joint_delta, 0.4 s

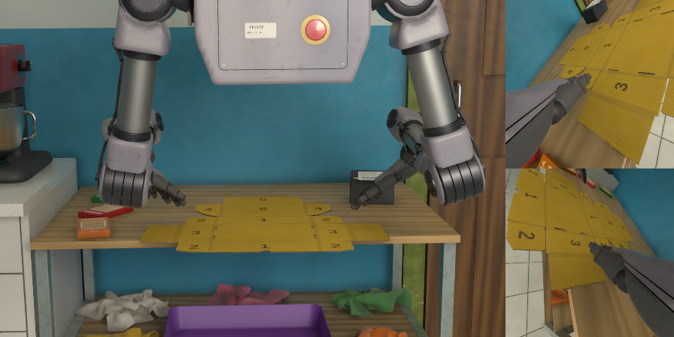R joints -4 17 112 37 -84 -39, 405 -291 865, -9 -9 -99, 67 73 -13, 30, tips 55 104 74, 30 143 97, 5 153 102, -20 145 98, -44 122 85. L joints 2 10 106 27 -82 -31, 451 271 865, -10 6 -99, -81 58 12, 29, tips 55 -104 74, 30 -143 97, 5 -153 102, -20 -145 97, -44 -122 85. Torso joints 537. Base. Camera -1346 89 1309, 98 -3 -18, -3 -100 -1

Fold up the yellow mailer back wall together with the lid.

R343397616435577468500t500500500m500500501r500500500l500500500 L566584366705579331500t500500500i500500501m500500500r500500500l500500500 B500500500
